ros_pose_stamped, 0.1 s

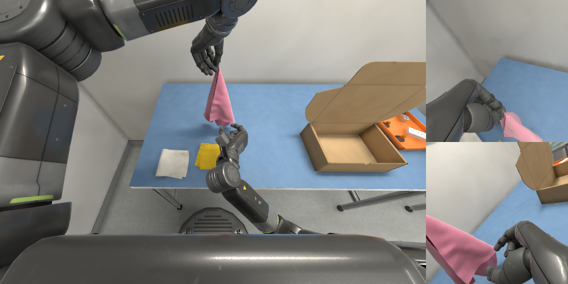R 423 -56 955, 87 34 -35, 36 -93 0, 17, tips 15 24 124, 15 70 125, 6 44 74, -10 40 66, -22 39 60. L 528 -9 1132, 14 -24 -96, -60 -79 11, 0, tips 17 -50 123, 23 -56 127, 5 -42 123, -13 -47 122, -28 -49 110. Base. Head 0 54. Camera 82 0 1373, 55 0 -83, 0 -100 0
right_pose: {position: {x: 0.4232, y: -0.0559, z: 0.9546}, orientation: {x: -0.807, y: -0.153, z: -0.560, w: 0.104}}
right_gripper: {position: 0.0174}
right_thumb: {thumb_x: 0.0152, thumb_y: 0.0243, thumb_z: 0.1239}
right_index: {index_x: 0.0154, index_y: 0.0695, index_z: 0.1253}
right_middle: {middle_x: 0.0063, middle_y: 0.0439, middle_z: 0.0742}
right_ring: {ring_x: -0.0099, ring_y: 0.0402, ring_z: 0.0659}
right_little: {little_x: -0.0216, little_y: 0.0388, little_z: 0.0598}
left_pose: {position: {x: 0.5279, y: -0.0092, z: 1.1320}, orientation: {x: 0.941, y: -0.308, z: 0.107, w: 0.094}}
left_gripper: {position: 0.0000}
left_thumb: {thumb_x: 0.0172, thumb_y: -0.0495, thumb_z: 0.1227}
left_index: {index_x: 0.0230, index_y: -0.0559, index_z: 0.1272}
left_middle: {middle_x: 0.0051, middle_y: -0.0423, middle_z: 0.1227}
left_ring: {ring_x: -0.0129, ring_y: -0.0468, ring_z: 0.1220}
left_little: {little_x: -0.0277, little_y: -0.0487, little_z: 0.1095}
base: {forward: 0.0000, left: 0.0000, turn_left: 0.000}
head: {pan: 0.000, tilt: 0.948}

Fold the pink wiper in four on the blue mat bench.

right_pose: {position: {x: 0.4221, y: -0.0523, z: 0.9547}, orientation: {x: -0.809, y: -0.142, z: -0.561, w: 0.097}}
right_thumb: {thumb_x: 0.0153, thumb_y: 0.0241, thumb_z: 0.1240}
right_index: {index_x: 0.0153, index_y: 0.0697, index_z: 0.1253}
right_middle: {middle_x: 0.0062, middle_y: 0.0434, middle_z: 0.0740}
right_ring: {ring_x: -0.0100, ring_y: 0.0404, ring_z: 0.0650}
right_little: {little_x: -0.0214, little_y: 0.0388, little_z: 0.0599}
left_pose: {position: {x: 0.5293, y: -0.0121, z: 1.1320}, orientation: {x: 0.956, y: -0.254, z: 0.117, w: 0.090}}
left_thumb: {thumb_x: 0.0209, thumb_y: -0.0852, thumb_z: 0.0991}
left_index: {index_x: 0.0180, index_y: -0.0257, index_z: 0.1128}
left_middle: {middle_x: 0.0057, middle_y: -0.0359, middle_z: 0.1185}
left_little: {little_x: -0.0276, little_y: -0.0487, little_z: 0.1095}
base: {forward: -0.0001, left: 0.0002, turn_left: 0.000}
head: {pan: 0.000, tilt: 0.946}
